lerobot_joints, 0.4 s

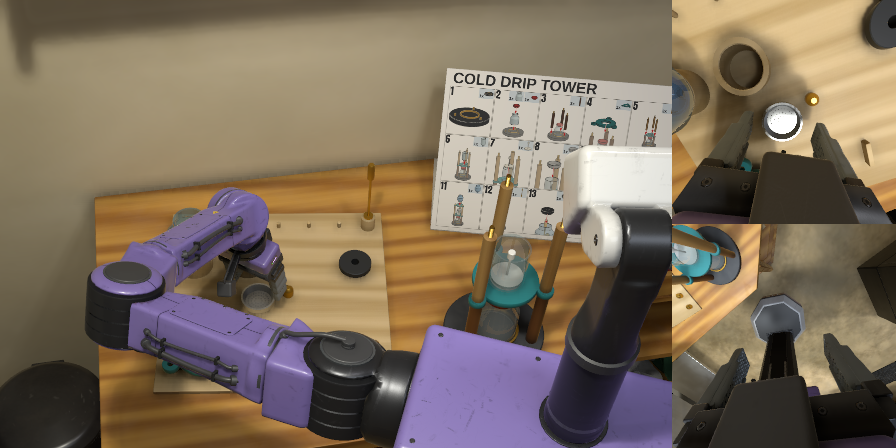R joints 146 42 68 122 101 104 -142, 342 -109 409, 0 0 -100, 0 -100 0, 94. L joints 71 86 83 96 -77 -62 15, 459 497 64, 20 -5 -98, -21 -98 0, 74. Torso joints 815. Base. Camera -529 100 1377, 65 17 -74, 28 -96 2
{"right_j1.pos": 146.0, "right_j2.pos": 41.6, "right_j3.pos": 68.5, "right_j4.pos": 121.9, "right_j5.pos": 100.9, "right_j6.pos": 104.1, "right_j7.pos": -141.9, "right_grip.pos": 100, "left_j1.pos": 71.3, "left_j2.pos": 86.4, "left_j3.pos": 83.3, "left_j4.pos": 96.1, "left_j5.pos": -76.8, "left_j6.pos": -61.8, "left_j7.pos": 14.7, "left_grip.pos": 78, "t1.pos": 815.3, "forward.pos": 0.0, "left.pos": 0.0, "turn_left.pos": 0.0}

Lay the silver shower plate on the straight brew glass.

{"right_j1.pos": 146.0, "right_j2.pos": 41.6, "right_j3.pos": 68.5, "right_j4.pos": 122.0, "right_j5.pos": 100.9, "right_j6.pos": 104.1, "right_j7.pos": -141.9, "right_grip.pos": 100, "left_j1.pos": 69.2, "left_j2.pos": 83.5, "left_j3.pos": 80.8, "left_j4.pos": 93.0, "left_j5.pos": -79.3, "left_j6.pos": -56.6, "left_j7.pos": 13.6, "left_grip.pos": 78, "t1.pos": 815.3, "forward.pos": 0.0, "left.pos": 0.0, "turn_left.pos": 0.0}
